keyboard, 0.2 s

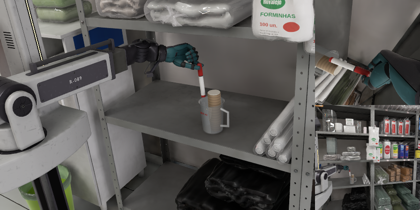R 99 503 1330, 80 35 -49, 53 -1 85, 0, tips 15 33 122, 16 61 122, 7 34 79, -9 30 72, -18 31 64. Camera 1400, -5 44 90, 99 11 0

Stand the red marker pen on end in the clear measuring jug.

> d9 f4 s3 i2 j1 thumb 0 2 0 index 1 -2 0 middle 0 0 -2 ring 0 -1 -1 little 0 0 -2
